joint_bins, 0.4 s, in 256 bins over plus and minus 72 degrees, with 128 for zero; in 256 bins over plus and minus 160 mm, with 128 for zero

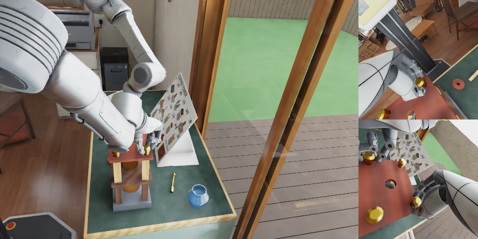R joints 99 60 -137 108 -10 -8 115, 606 -180 284, 0 0 -100, 71 70 0, 22, tips 15 30 134, 26 69 135, 6 68 135, -11 46 60. L joints 100 15 -124 67 -28 79 33, 511 -35 284, 0 0 -100, 99 -15 -1, 22, tips 15 -30 134, 26 -68 136, 6 -68 135, -11 -47 60. Torso joints 921. Base. Camera 518 -844 866, 23 79 -57, 97 -21 9

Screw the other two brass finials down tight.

114 130 150 105 115 179 93 76 127 124 128 128 132 128 128 132 128 128 128 128 125 143 129 145 143 99 164 75 128 131 128 128 124 128 128 124 128 128 128 128 129 128 128 128
